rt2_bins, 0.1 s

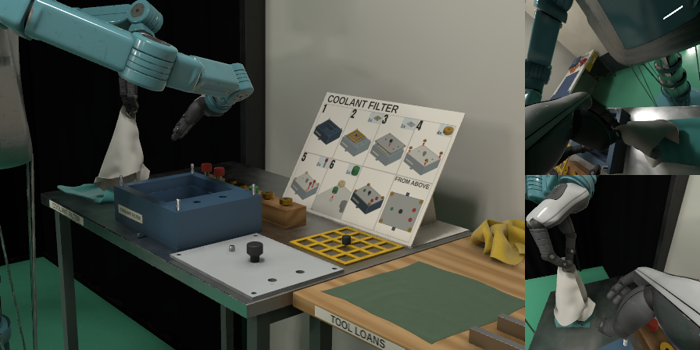R 469 -169 183, -51 44 -74, 63 78 2, 39, tips 15 20 124, 21 74 126, 4 74 126. L 406 -66 245, 6 6 -100, 71 70 8, 0, tips 16 -45 122, 21 -57 125, 4 -53 123. Base. Camera -447 -1663 511, 60 76 -24, 79 -62 0

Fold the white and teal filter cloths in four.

0 130 134 127 124 124 139 152 128 128 128 128 128 128 128 128 128 128 128 128 128 128 128 255 128 128 128 128 128 128 128 128 128 128 128 128
